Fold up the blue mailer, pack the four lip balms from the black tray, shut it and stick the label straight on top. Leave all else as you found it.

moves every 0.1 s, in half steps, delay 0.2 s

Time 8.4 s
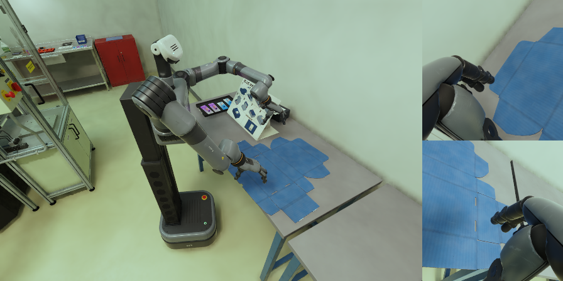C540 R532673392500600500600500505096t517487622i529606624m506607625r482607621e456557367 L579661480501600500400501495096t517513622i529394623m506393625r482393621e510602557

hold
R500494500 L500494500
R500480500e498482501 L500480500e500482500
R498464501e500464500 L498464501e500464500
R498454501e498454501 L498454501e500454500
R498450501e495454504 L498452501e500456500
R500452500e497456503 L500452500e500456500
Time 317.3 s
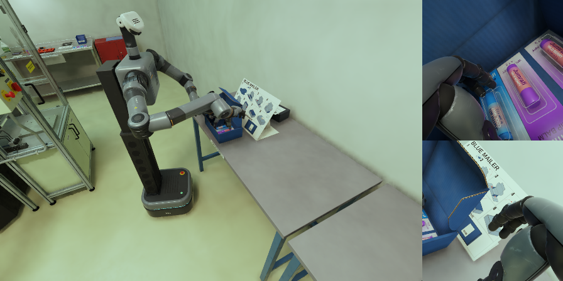C540 R522651474516596522556472578075t516501624i528592625m506593625r483593621e418613416 L505706538500600500408500462082t517502624i528404625m506404625r483405621e441645610

L478408496i500498500m500498500r500498500e514480513
L458426506502506499500t500501500
R501500502 L440452523504512499500t500501500i500499500m500498500r500498500
L422476541504518501500m500499500
L415492553504522501500e460494580
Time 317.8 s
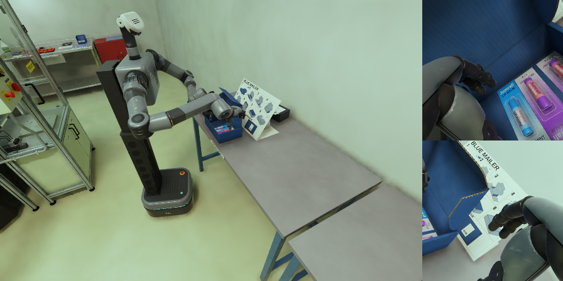C540 R522651474516596522556472578075t516501624i528592625m506593625r483593621e418613416 L498685539501600500406501465086t517505624i528402625m506402625r483402621e443641615

L427498571504528501500e453476597
L445496586506534500500e442458610
R500500500 L454496594506536498500e428444614
R499500498 L458496593506536498500e422430605
L484498590506536500500
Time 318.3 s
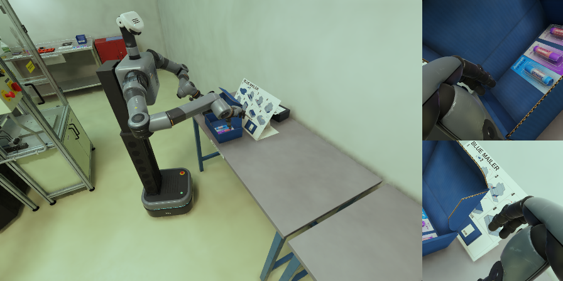C540 R522651474516596522556472578075t516501624i528592625m506593625r483593621e418613416 L480682558503600505401504490088t517505624i528401625m506401625r483401621e431637638

L514500587506536500500
L539502587506536498500
L554502587504536499500
L560502587504534499500
L562500586505534496500
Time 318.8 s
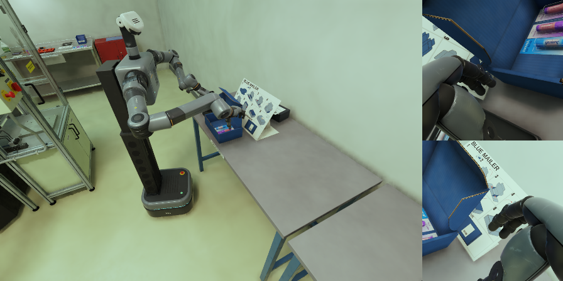C540 R522651474516596522556472578075t516501624i528592625m506593625r483593621e418613416 L482682582507599509403505526088t517505624i528401625m506401625r483401621e412615661

L560500587505536496500
L558500586506536498500
L559500585506534498500
Re500502500 L559500583503534497500e527452492
L550500573503530497500e530452489
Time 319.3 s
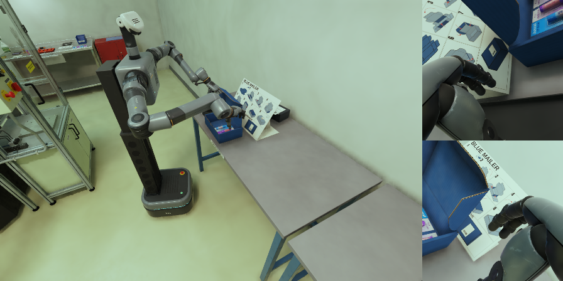C540 R522651474516596522556472578075t516501624i528592625m506593625r483593621e418613416 L499682606512599511418504557088t517505624i528401625m506401625r483401621e407600664

R501500502 L541498563505524496500e534466486
L535500557506522498500e524488491
L538500560506524498500e523518493
R499500498 L543502563504528501500e524532491
L548502567504530501500e532542489
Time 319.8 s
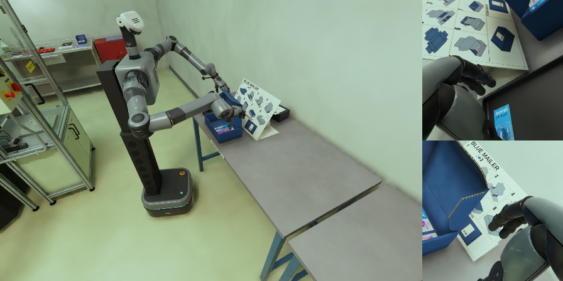C540 R522650474516596522556472578075t516501624i528592625m506593625r483593621e418613416 L512682625518598511435503576088t517505624i528401625m506401625r483401621e415590662

L554500574506534498500
L546502568505530496500
L523500537501516498500
L505498511502504499500
R496498501 L499498502
